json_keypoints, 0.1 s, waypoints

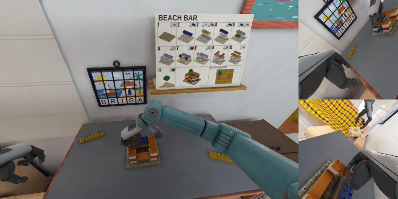R 482 -28 82, 0 1 -100, 14 99 1, 0, tips 17 39 106, 19 51 107, 6 44 74. L 439 301 153, 0 0 -100, -91 42 0, 26, tips 15 -18 124, 15 -75 125, 7 -44 74. Base. Head -16 34. Camera 166 -24 547, 80 -23 -56, -28 -96 0
{"right": {"points": [481.9, -28.8, 201.8, 480.6, -37.8, 81.7, 483.3, -18.0, 81.8], "thumb": [17.1, 39.2, 106.4], "index": [19.4, 51.1, 107.0], "middle": [6.4, 43.6, 74.1]}, "left": {"points": [438.6, 301.6, 273.1, 418.1, 310.6, 153.0, 459.9, 291.5, 153.3], "thumb": [14.6, -18.4, 123.9], "index": [14.8, -75.0, 125.1], "middle": [6.5, -43.7, 74.1]}, "base": [0.0, 0.0, 0.000], "head": [-0.280, 0.592]}

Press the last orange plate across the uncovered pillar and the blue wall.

{"right": {"points": [480.9, -33.3, 203.8, 478.9, -43.8, 83.8, 481.7, -23.6, 83.7], "thumb": [16.2, 31.5, 106.3], "index": [17.8, 63.3, 107.4], "middle": [6.5, 43.6, 73.0]}, "left": {"points": [439.2, 301.7, 273.1, 417.9, 310.6, 153.0, 460.7, 291.7, 153.2], "thumb": [14.8, -17.8, 124.0], "index": [14.8, -74.8, 125.1], "middle": [6.5, -43.8, 73.7]}, "base": [0.0, -0.1, 0.000], "head": [-0.278, 0.592]}
